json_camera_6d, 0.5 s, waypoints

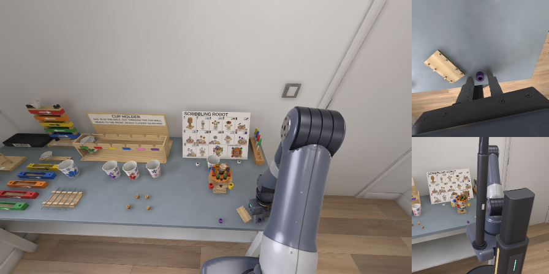R 248 377 714, 3 87 48, 99 -10 11, 32. Base. Camera 1528, 0 -76 -65
{"arm": {"position": [0.248, 0.377, 0.714], "rotation": [-0.140, -0.476, 0.868, 0.990, -0.097, 0.107], "gripper": 0.032}, "base": [0.000, 0.000, 0.000]}

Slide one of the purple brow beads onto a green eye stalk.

{"arm": {"position": [0.248, 0.379, 0.716], "rotation": [-0.139, -0.480, 0.866, 0.990, -0.098, 0.104], "gripper": 0.000}, "base": [0.001, 0.000, 0.001]}
